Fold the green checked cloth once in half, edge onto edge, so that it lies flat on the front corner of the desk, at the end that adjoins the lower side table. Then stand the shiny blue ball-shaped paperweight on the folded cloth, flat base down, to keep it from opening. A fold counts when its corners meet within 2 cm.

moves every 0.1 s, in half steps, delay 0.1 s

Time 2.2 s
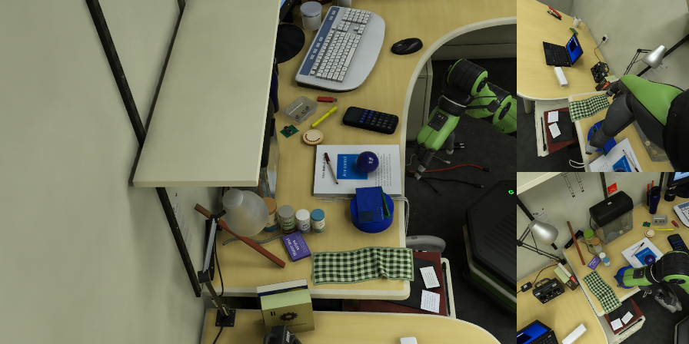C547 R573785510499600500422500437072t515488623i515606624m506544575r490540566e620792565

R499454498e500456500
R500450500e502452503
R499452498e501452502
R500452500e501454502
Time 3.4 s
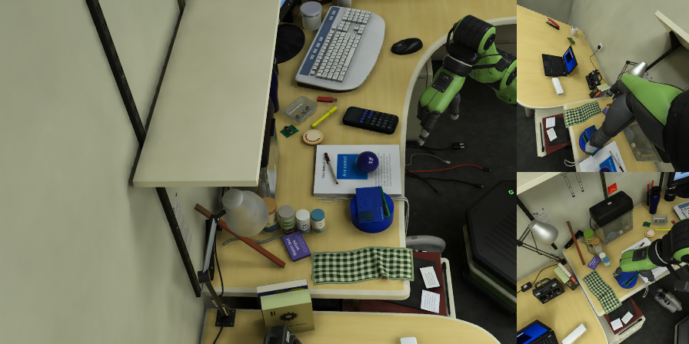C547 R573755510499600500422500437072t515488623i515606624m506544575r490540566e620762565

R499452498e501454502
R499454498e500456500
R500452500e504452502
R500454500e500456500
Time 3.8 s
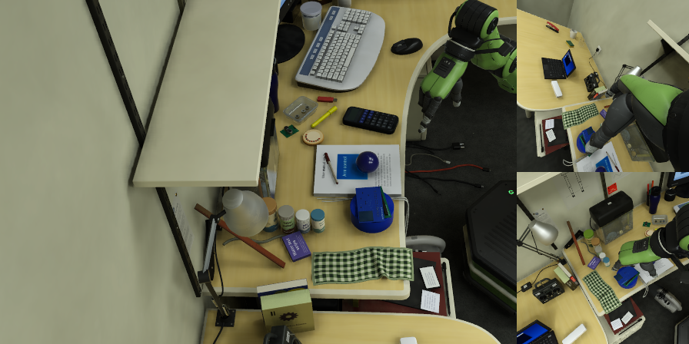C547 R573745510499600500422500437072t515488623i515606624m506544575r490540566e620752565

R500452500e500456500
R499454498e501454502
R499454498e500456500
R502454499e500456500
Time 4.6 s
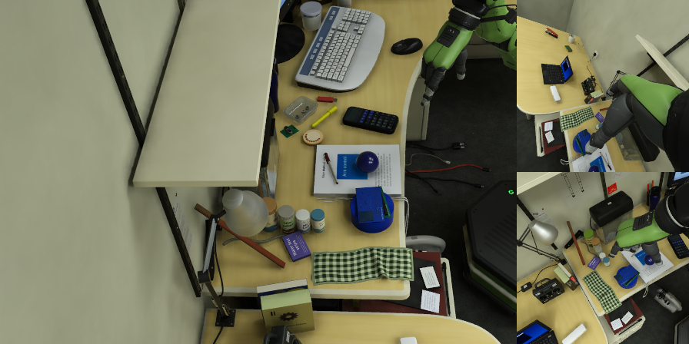C547 R573725510499600500422500437072t515488623i515606624m506544575r490540566e620732565

R499468498e479486482
R499476498e485488488
R500484500e496486498
R501490502e501490502
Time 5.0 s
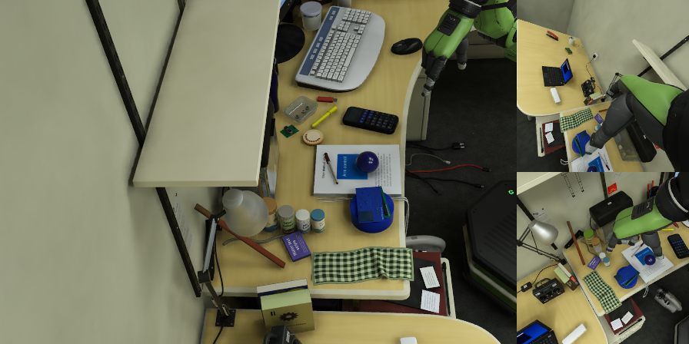C547 R573718510500600500423500436072t515488623i515606624m506544575r490540566e617727563

hold
R500498500
hold
hold
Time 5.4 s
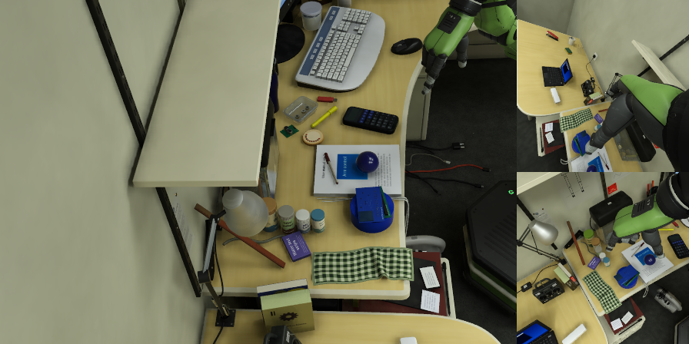C547 R573718510500600500423500437072t515488623i515606624m506544575r490540566e617726563

R482520486496504498500t500503501i500497501
R459546472492508495500t500511502i500489502
R442566461490510495500t500511501i500489501
R440572460490510495500t500512500i500487500
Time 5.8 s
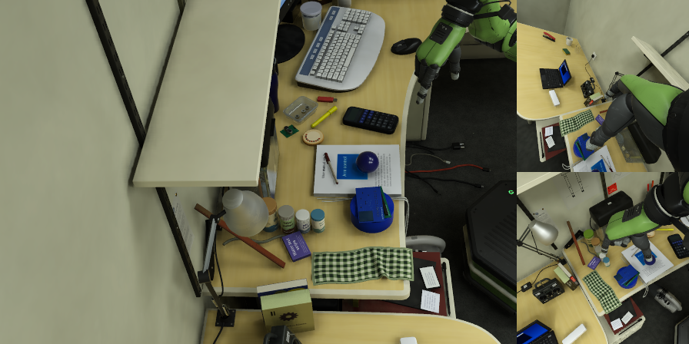C547 R566726504503600495420499440058t515497625i515595626m506544575r490540566e612733560

R442576463490512495500t500510500i500489500
R446576466488512496500t500511500i500488500
R446580466488512496500t500505500i500496500
R445584468490512495500t501519498i501482498m500500498r500500498
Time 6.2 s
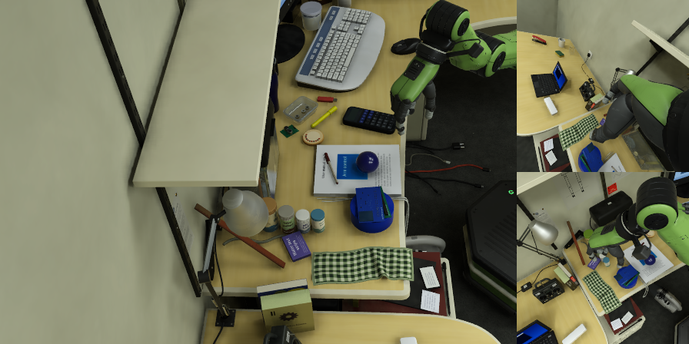C547 R555740497506599488416498446040t515508625i515583625m506544575r490540566e606743556

R450586472489514493500t500503500i500497500m500499500r501500500
R455588476489514493500i500499500r500500501
R456590478490512495500t499496500i499506500m500500501r500500501
R456592483490512495500
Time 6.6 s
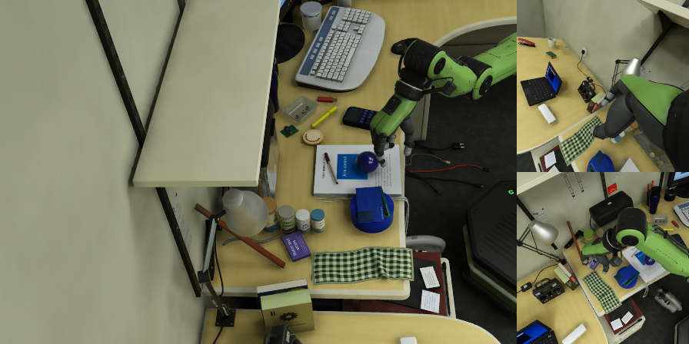C547 R545759491509597479411498455032t515514625i516577625m506543574r490540566e601759554

R460594485488514496500t500501500
R462596488488514496500
R466598491490514495500
R471598495491512496500i500500501
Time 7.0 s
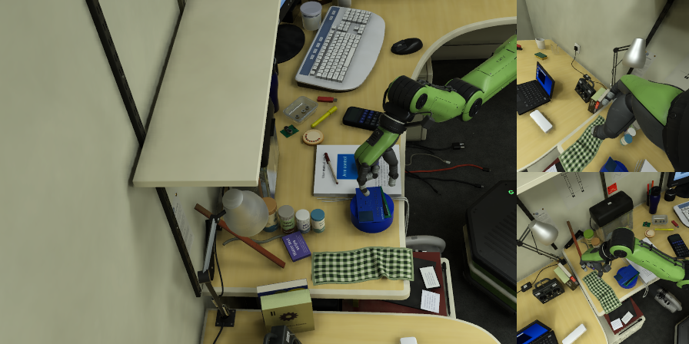C547 R536780488510595470406499465032t515514624i515579625m506544575r490540566e597776553

R475600497491512496500
R477600500491512496500
R479600501491512496500
R483602503492512495500
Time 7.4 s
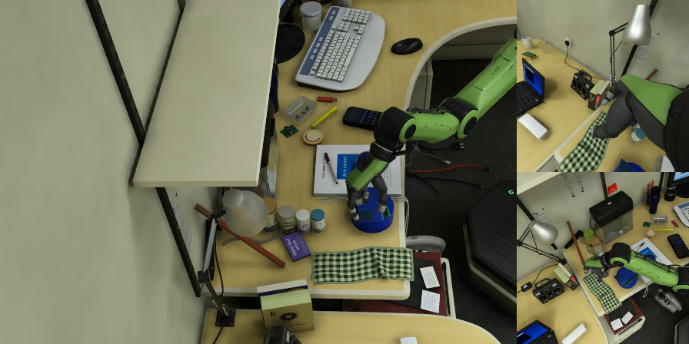C547 R531802487510592463404499473032t515514624i515579626m506544575r490540566e596793555

R487604506493510497500
R490602506493510497500
R493604507493508497500
R495600508494506499500
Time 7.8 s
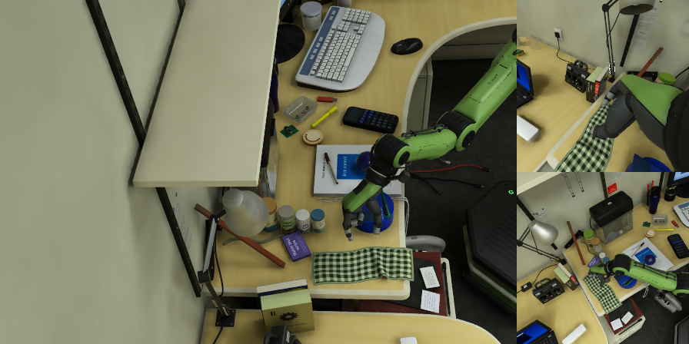C547 R528824488509590457402501481032t515514624i515579626m506544575r490540566e598809558

R500594507497504499500
R501582506
R502570503
R502554503
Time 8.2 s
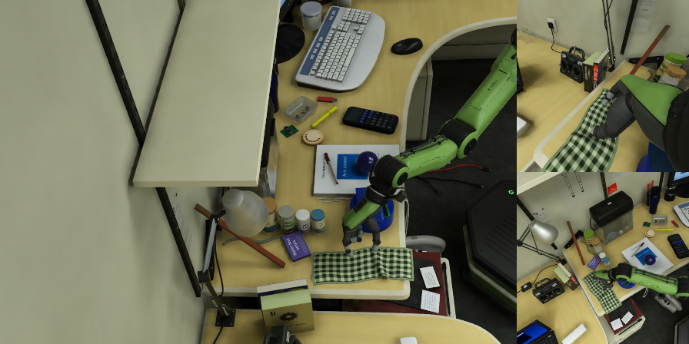C547 R528843489508589456401501483032t515514624i515579626m506544575r490540566e601820562

R501530502
hold
hold
hold
R501502502
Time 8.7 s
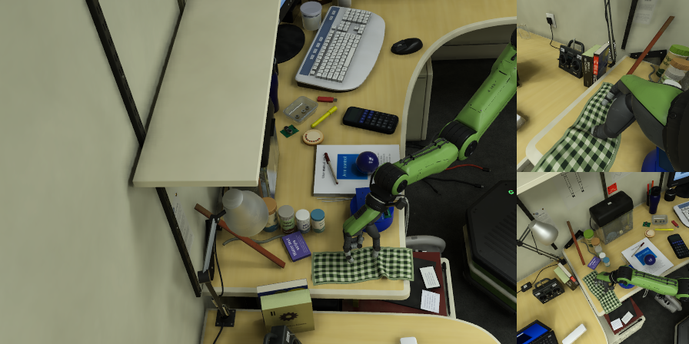C547 R528849489508589456401501483032t515514624i515579626m506544575r490540566e602823563

R503506501
R502510499
R502512499
R502512499
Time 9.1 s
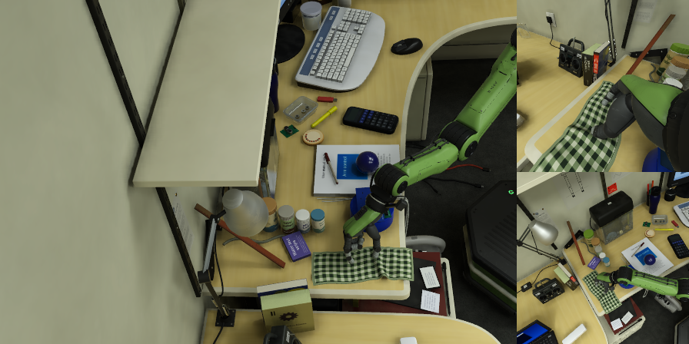C547 R528850489508589456401501483032t515514624i515579626m506544575r490540566e603824563

R502510499500498500500
R502510499
R502512499
R500512500500500500500
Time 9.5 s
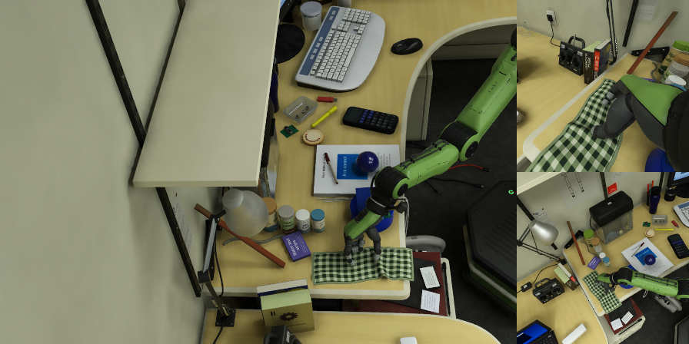C547 R529853489508589456402501483032t515514624i515579626m506544575r490540566e603825563

R500510500
R500510500
R500512500
R500512500
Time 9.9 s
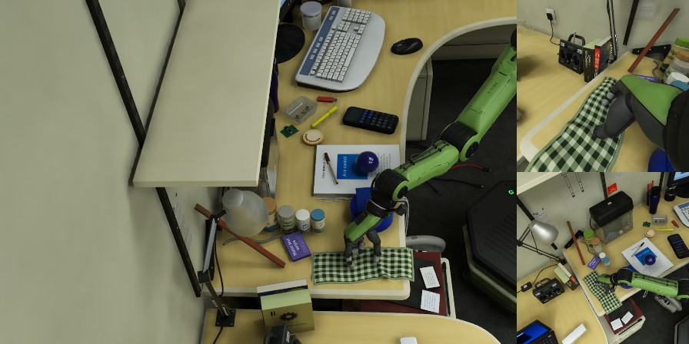C547 R529855489508589456402501483032t515514624i515579626m506544575r490540566e603825563

R501514502
R500518500
R499502498
R500502500t499500500i499501499
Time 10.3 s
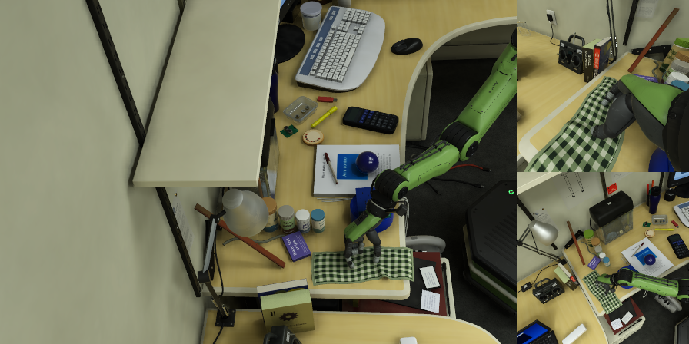C547 R529855489508589456401500483032t516514624i515579626m506544575r490540566e603825563

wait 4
R500504500
R500506500i500500501
Ri501500501
R500508500
R500508500
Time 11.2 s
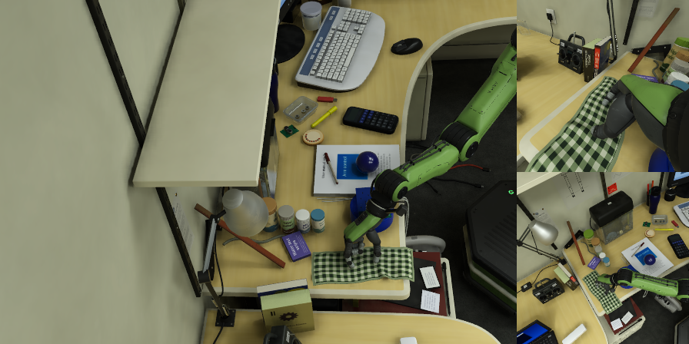C547 R529855489508589456401500483032t515514624i515579626m506544575r490540566e603825563

hold
Rt499504500i500496500
Rt499505500i499495500
R502506499
Rt499505500i499494500
Rt500504500i500494500
Rt500504500i500493500
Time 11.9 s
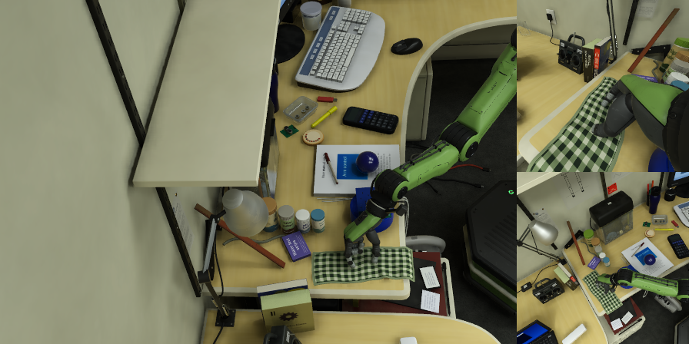C547 R529855489508589456401500483026t515519625i515576626m506543575r490540566e603825563

Rt500504500i500493500
Rt499504500i500492499
Rt499504500i500492499
Rt499505500i500492500
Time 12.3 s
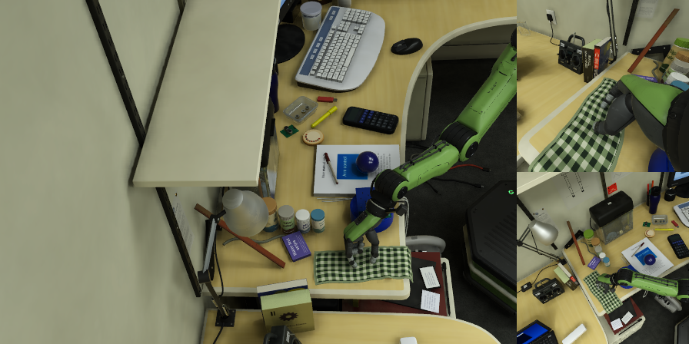C547 R529855489508589456401500483018t516523625i515568626m506543575r490540566e603826563

Rt499505500i500495500
Rt499505500i500494500
Rt500506500i501493500
Rt500506500i501494500
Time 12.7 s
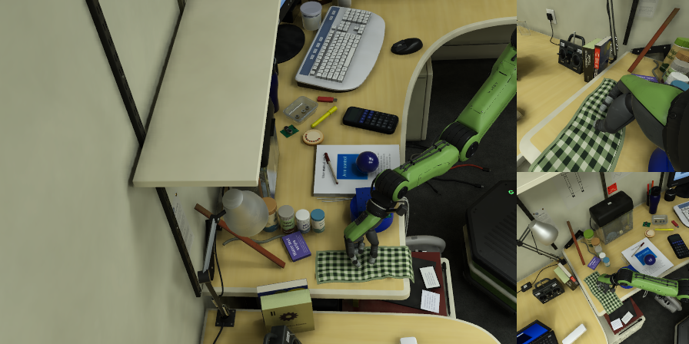C547 R529855489508589456401501483012t516526625i515562626m506543575r490540566e603825563

Rt499507499i501493499
Rt499508499i501493499
hold
Rt498506500i500496500
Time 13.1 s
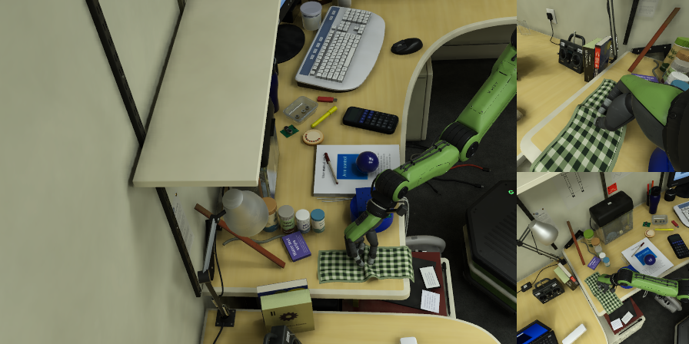C547 R529855489508589456402501483002t517532625i517554625m506544575r490540566e603825563

Rt498506500i500496500
Rt498506499
Rt498508499i501496499
Rt498509499
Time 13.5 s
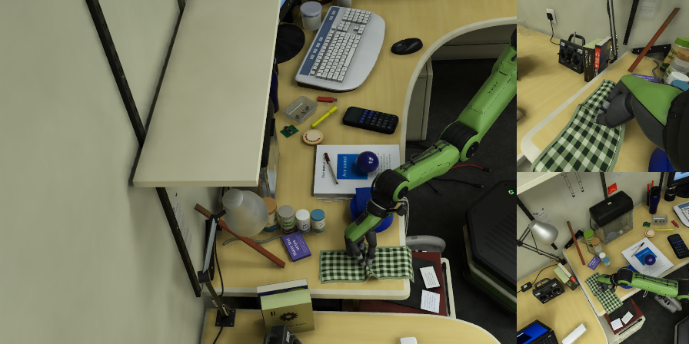C547 R529855489508589456402501483000t517536626i517550625m506544575r490540566e603825563

Rt498508499i500499500
Rt499511496i501492497m500500499r500500499
Rt500518493i503485494m500500497r500500497
Rt501523491i504480491
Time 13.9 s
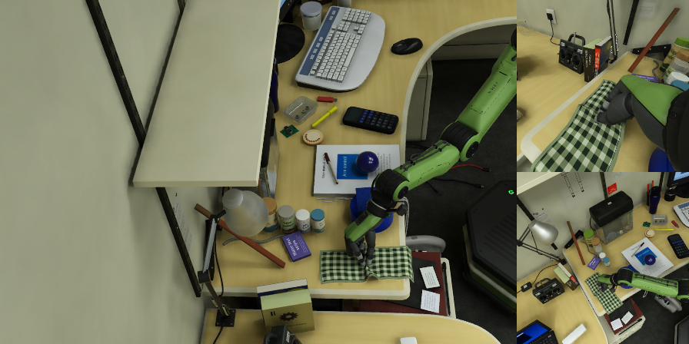C547 R529855489508589456402501483000t517537626i517551625m506544574r490540566e603825563

R498508501t500525491i501481491m500500497r500500497
Rm500500497r500500497
R498508501502500499500m500500497
Rm500500497r500500497
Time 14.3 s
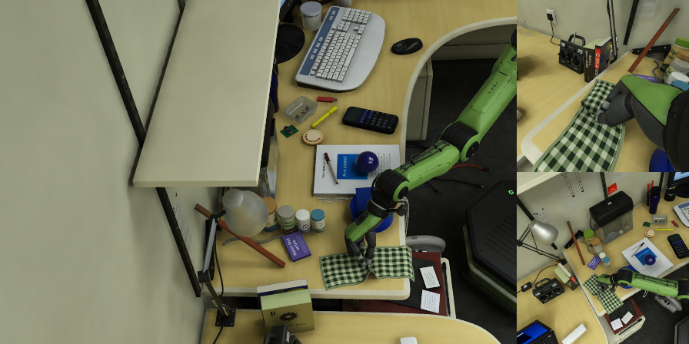C547 R529855488508589456401501483000t515538625i517550625m506544570r490540562e603825563

Rm500500497
Rm500500497r500501497
Rm500500497
Rm500500497r500501498
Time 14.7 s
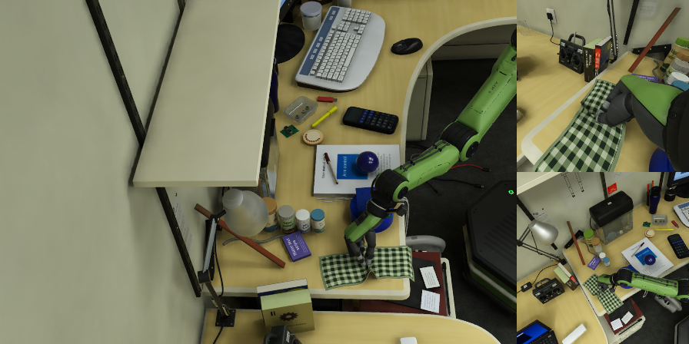C547 R529855488509589456402501483000t514538625i517550625m506544566r490541559e603825563

R498508504m500501498r500501498
R498506504502500499500m500501498
Rr500501499
hold
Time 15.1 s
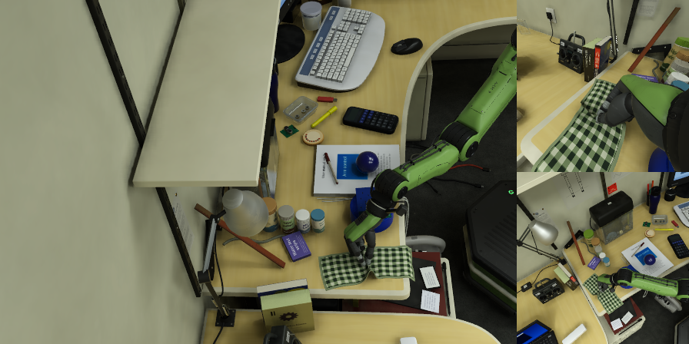C547 R529855489509590456401502483000t514538625i517550625m506545563r490542556e603825563

hold
R498506501502500499500
hold
hold
hold
R498504501
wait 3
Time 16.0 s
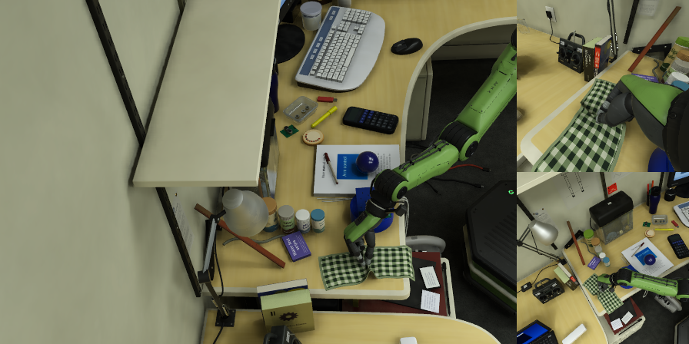C547 R529855489509590457402502483000t514538625i517550625m506545563r490543556e603824563

hold
R499486503502500499500t502520493i503483492
R499464503502502496500t502517494i503485494
R500438500500504496500t502514496i502488496
R504428500501504494500t502510497i502491497m500500501r500500501
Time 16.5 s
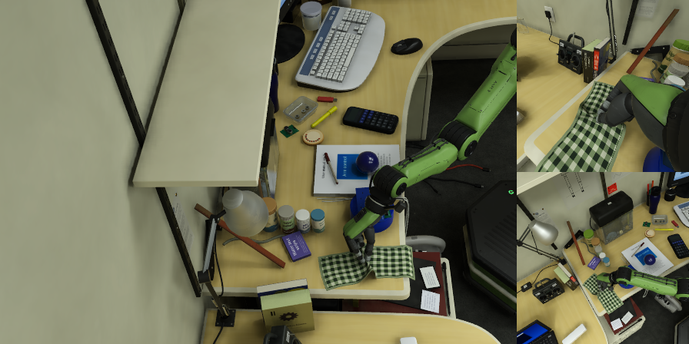C547 R529850489511590457401504484000t514538625i517551625m506545563r490543556e602823562

R514422500502502492500t501510497i501492497m500500503r500499502
R527424502501502490500t501510497m500499504r500499503
R540430503500504488500r500499503
R548436505501504487500i501493498m500500502
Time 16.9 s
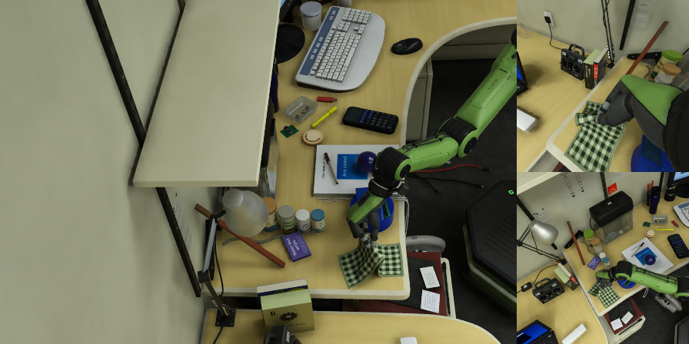C547 R533834490515589457401510486000t514536626i517550625m506544566r490542558e601818560

R550446504501502487500
R546454502501502487500t501512497i501492497
R539464502503502489500
R532472501502502492500m500500499
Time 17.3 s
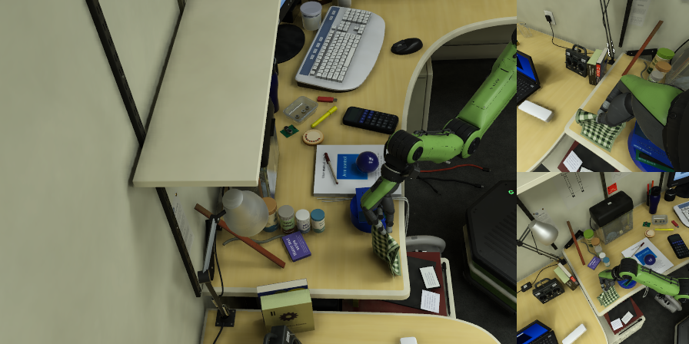C547 R543822491522588457403519489000t514538626i517551625m506544567r490542559e602816558

R519484500t501509497i501492497m500499500
hold
Rm500500501r500500501
hold
